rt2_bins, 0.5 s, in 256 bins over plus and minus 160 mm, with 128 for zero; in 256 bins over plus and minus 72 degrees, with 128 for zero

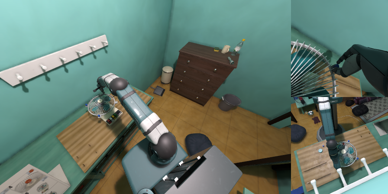R 799 134 950, 0 1 -100, 99 15 0, 7, tips 15 32 124, 16 63 126, 7 45 63. Base. Camera 5 131 1666, 54 -35 -77, -54 -84 0

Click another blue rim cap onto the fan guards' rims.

0 128 128 129 128 128 128 218 129 125 128 128 128 128 128 128 128 128 128 128
